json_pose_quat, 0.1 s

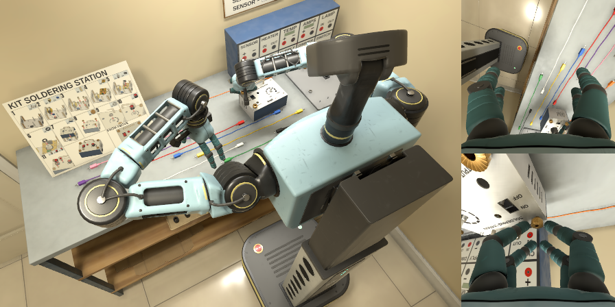R 577 -27 100, 54 -18 -82, 33 95 0, 21, tips 18 -20 130, 19 17 131, -19 10 131, -19 -10 131. L 298 245 216, 0 0 -100, 94 35 0, 112, tips 19 66 131, 19 -66 131, -19 -66 131, -19 66 131. Base. Camera -211 353 963, 51 -20 -84, -43 -90 -5
{"right": {"position": [0.577, -0.027, 0.100], "rotation": [0.293, 0.158, 0.942, -0.049], "gripper": 0.021, "thumb": [0.018, -0.020, 0.130], "index": [0.019, 0.017, 0.131], "middle": [-0.019, 0.010, 0.131], "ring": [-0.019, -0.010, 0.131]}, "left": {"position": [0.298, 0.245, 0.216], "rotation": [0.001, 0.571, 0.821, 0.002], "gripper": 0.112, "thumb": [0.019, 0.066, 0.131], "index": [0.019, -0.066, 0.131], "middle": [-0.019, -0.066, 0.131], "ring": [-0.019, 0.066, 0.131]}, "base": [0.000, 0.000, 0.000]}

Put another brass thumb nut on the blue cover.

{"right": {"position": [0.576, -0.027, 0.100], "gripper": 0.024, "thumb": [0.018, -0.020, 0.131], "index": [0.019, 0.019, 0.131], "middle": [-0.019, 0.020, 0.130], "ring": [-0.019, -0.020, 0.131]}}
